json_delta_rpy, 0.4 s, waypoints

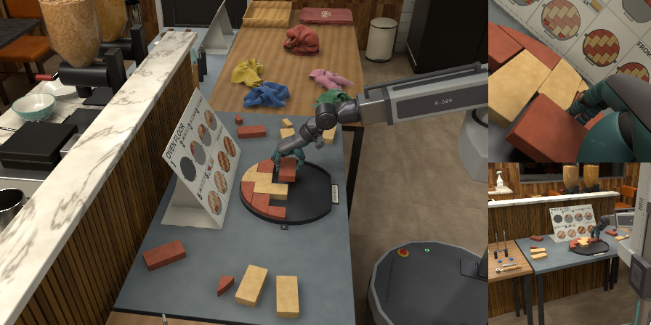R 653 173 855, 0 0 -100, 97 23 0, 49, tips 14 15 122, 23 79 123, 6 79 123, -8 28 65, -17 31 56. Base. Camera 346 1320 1745, 30 -75 -59, -93 -36 -2

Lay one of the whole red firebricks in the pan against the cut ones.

{"arm": {"position": {"x": 0.0, "y": 0.3, "z": -13.1}, "rotation": {"roll": 0.0, "pitch": 0.0, "yaw": 0.2}, "grip": 0.37, "thumb": {"thumb_x": 0.9, "thumb_y": 23.8, "thumb_z": -5.8}, "index": {"index_x": -0.6, "index_y": -9.8, "index_z": -0.8}, "middle": {"middle_x": -0.3, "middle_y": -14.4, "middle_z": -3.4}, "ring": {"ring_x": -0.2, "ring_y": 0.1, "ring_z": -1.8}, "little": {"little_x": 0.5, "little_y": 0.0, "little_z": 0.8}}}
